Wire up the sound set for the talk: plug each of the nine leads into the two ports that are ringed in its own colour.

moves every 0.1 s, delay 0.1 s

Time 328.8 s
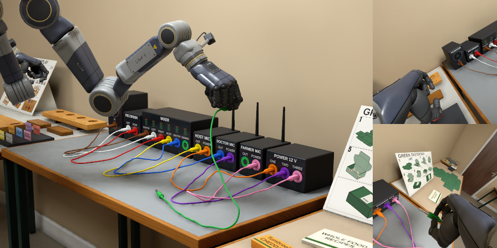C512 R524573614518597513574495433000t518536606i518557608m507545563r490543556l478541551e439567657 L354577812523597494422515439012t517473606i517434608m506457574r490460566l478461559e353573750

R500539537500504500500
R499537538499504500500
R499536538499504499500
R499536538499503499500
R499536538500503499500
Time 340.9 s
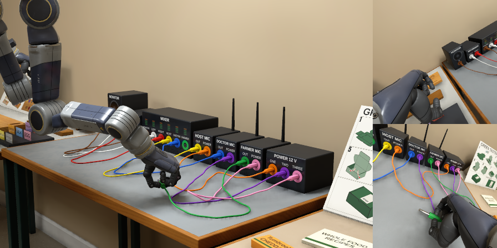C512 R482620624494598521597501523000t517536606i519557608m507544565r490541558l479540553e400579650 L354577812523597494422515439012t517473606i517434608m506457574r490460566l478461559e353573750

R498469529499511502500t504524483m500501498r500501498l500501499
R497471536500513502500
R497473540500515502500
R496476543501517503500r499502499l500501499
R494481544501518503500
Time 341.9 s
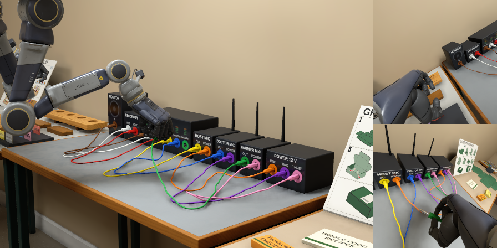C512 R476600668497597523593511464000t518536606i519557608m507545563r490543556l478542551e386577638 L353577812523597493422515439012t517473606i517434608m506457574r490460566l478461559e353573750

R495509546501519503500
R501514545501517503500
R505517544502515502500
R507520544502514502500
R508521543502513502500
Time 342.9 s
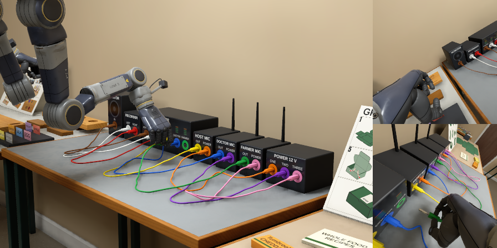C512 R479615711503596527563519425000t518536606i519557608m507545563r490543556l478542551e411577658 L353577812523597493422515439012t517473606i517434608m506457574r490460566l478461559e353573750

hold
hold
hold
hold
hold
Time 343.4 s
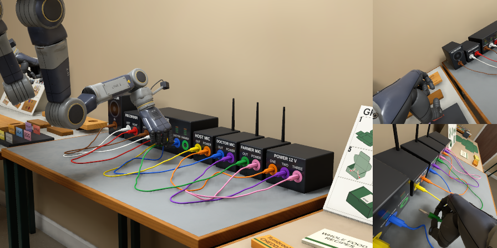C512 R480616712503596528562520424000t518536606i519557608m507545563r490543556l478542551e412577659 L353577812523597493422515439012t517473606i517434608m506457574r490460566l478461559e353573750

R501499499
hold
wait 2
R502502501
R505504503
R510507507500501501500
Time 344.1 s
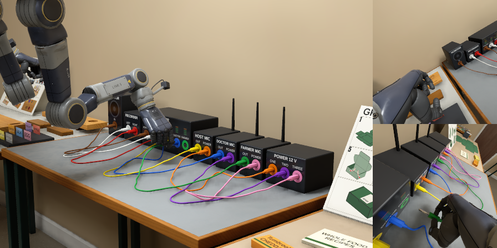C512 R481617713504596528562520424000t518536606i519557608m507545563r490543556l478542551e413577660 L353577812523597493422515439012t517473606i517434608m506457574r490460566l478461559e353573750

R513510509
R513508509500501500500
R511505508
R507502505
R504500502
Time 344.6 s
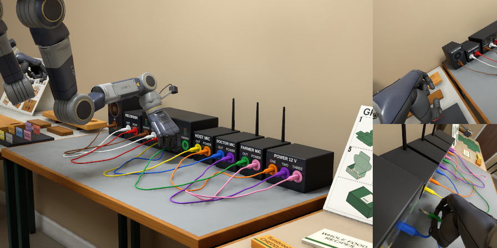C512 R487621718503596528561520423000t518536606i519557608m507545563r490543556l478542551e417575665 L353577812523597493422515439012t517473606i517434608m506457574r490460566l478461559e353573750

R503499502500500500500
R504499503
R505500504
R505500503
R503499502
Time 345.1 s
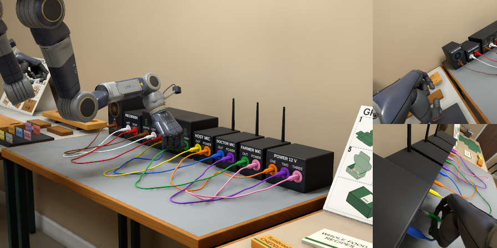C512 R489621720503596527561520423000t518536606i519557608m507545563r490543556l478542551e420573667 L353577812523597493422515439012t517473606i517434608m506457574r490460566l478461559e353573750

hold
hold
hold
R503499501500501500500
R506499504500502501500
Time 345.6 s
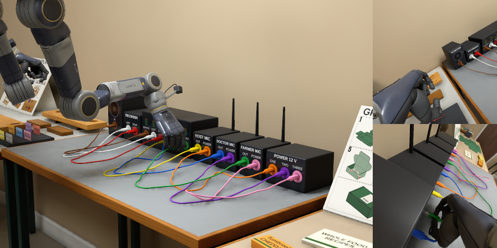C512 R490621720503596527561520423000t518536606i519557608m507545563r490543556l478542551e420573668 L353577812523597493422515439012t517473606i517434608m506457574r490460566l478461559e353573750

R506499505499505501500
R507499506499507501500
R508499508499508501500
R506499507499509501500
R507498507500509501500
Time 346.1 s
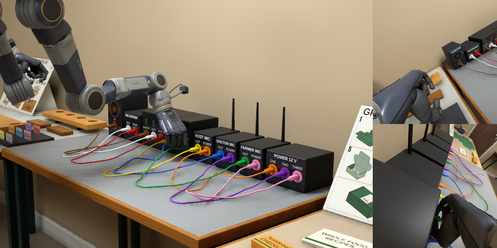C512 R492621722504597524550519415000t515536606i519558608m507545563r490543556l478542551e425569674 L353577812524597493422515439012t517473606i517434608m506457574r490460566l478461559e353573750

R508498508500508501500
R509498510500506500500
R511497511501504500500
R512497511
R508498508
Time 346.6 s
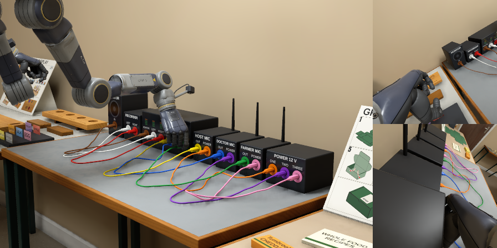C512 R495621725504597523541519411000t513537605i519558608m507545563r490543556l478542551e429565680 L353577812523597493422515439012t517473606i517434608m506457574r490460566l478461559e353573750

R506498507
hold
hold
hold
R503499503500500499500
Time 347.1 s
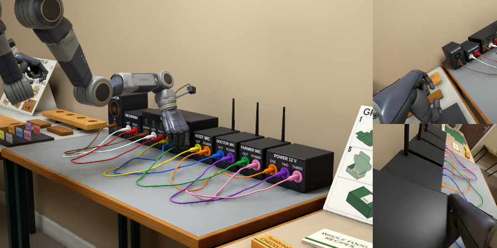C512 R495621725504597523540519411000t513537605i519558608m507545563r490543556l478542551e429565680 L353576812524597494422515439012t517473606i517434608m506457574r490460566l478461559e353573750

R500500499500500500500t506518489i504480487
R500500499t502507497i501492497
R500500499t499500500i500501500
Rt500498500i500502500
Rt500497500i500503499
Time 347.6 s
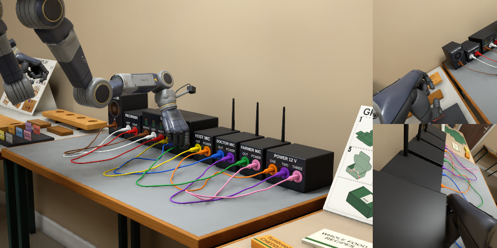C512 R495620724505597523540519411002t512535605i518560609m507545563r490543556l478542551e428565679 L353577812523597493422515439012t517473606i517434608m506457574r490460566l478461559e353573750

Rt500496500i499503500
Rt503494502i499505500m500499505r500498504l501498503
Rt504497501i499503500m500498507r500499504l500499503
R499499499t505495501i500503500m500498507r500498507l501498505
R498497499t504496500i500502499m499500506r500500504
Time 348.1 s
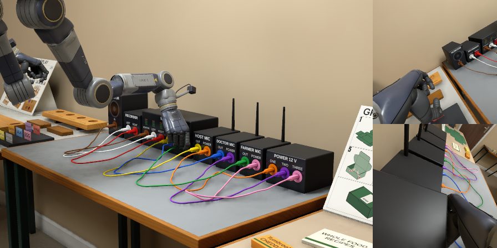C512 R495621724504597523540519411009t516529606i517565608m507543569r490541560l478540555e428565679 L353577812523597493422515439012t517473606i517434608m506457574r490460566l478461559e353573750

R497493498t503497500m499501504r500500503l500500502
R495487495m500501503r500500502l500500502
R491482491t500501500r500500502l501499502
R484477485t499501500m500500501r500500502l501499503
R476474480499500499500
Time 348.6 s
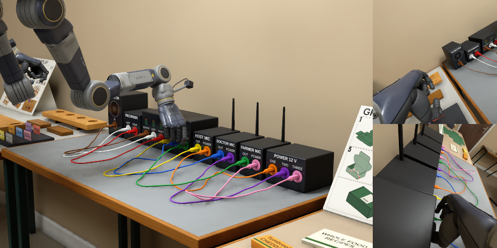C512 R491613721505597523540519411013t518527606i518566607m506544574r490541565l479539559e425568676 L353577812523597493422515439012t517473606i517434608m506457574r490460566l478461559e353573750

R469473474497500498500r500499501
R465474471496501497500
R469479474497501496500
R476484480497500496500
R480486483496500497500e482505494
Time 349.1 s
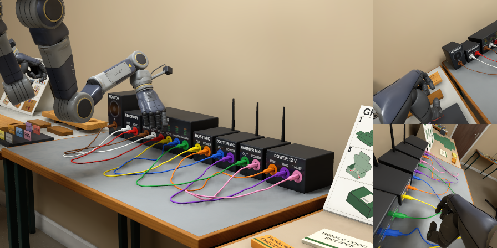C512 R475600708511598518541512410012t518528606i518566607m506544574r490540566l479539560e415575665 L353577812523597493422515439012t517473606i517434608m506457574r490460566l478461559e353573750

R481485484496500497500e472503502
R480485483496500497500e465502506
R479484482496500496500e464501505
R479484482496501496500e467500503
R483486485497501497500e474498502
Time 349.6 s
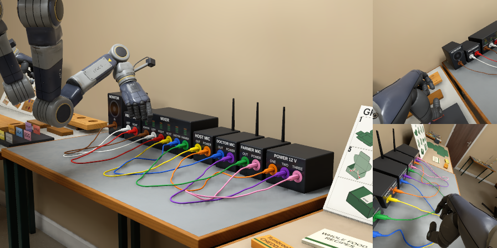C512 R464592699518598511541503409012t518528606i518566607m506544574r490540566l479539560e397576666 L353577812523597493422515439012t517473606i517434608m506457574r490460566l478461559e353573750

R488490489497500498500e481498502
R494495494e490499502
hold
hold
hold
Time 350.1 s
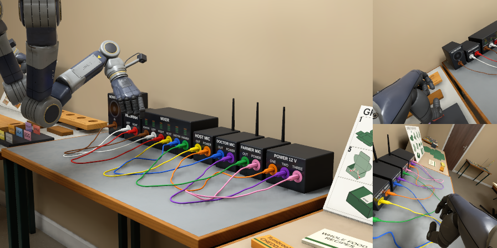C512 R461589696519598509541500409012t518528606i518566607m506544574r490540566l479539560e392576667 L353577812523597493422515439012t517473606i517434608m506457574r490460566l478461559e353573750

hold
hold
hold
hold
hold
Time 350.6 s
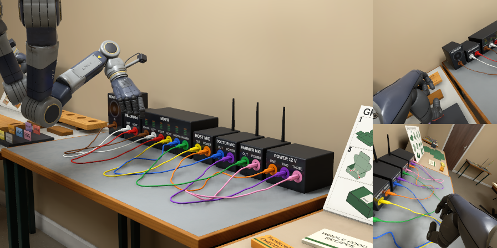C512 R461589696519598509541500409012t518528606i518566607m506544574r490540566l479539560e392576667 L353577812523597493422515439012t517473606i517434608m506457574r490460566l478461559e353573750

hold
hold
hold
hold
hold
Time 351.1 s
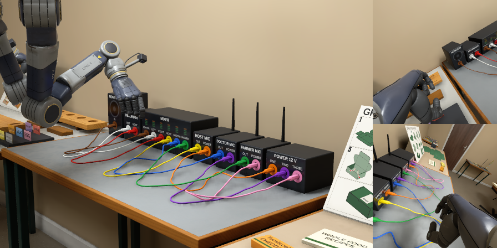C512 R461589696519598509541500409012t518528606i518566607m506544574r490540566l479539560e392576667 L353577812523597493422515439012t517473606i517434608m506457574r490460566l478461559e353573750

done
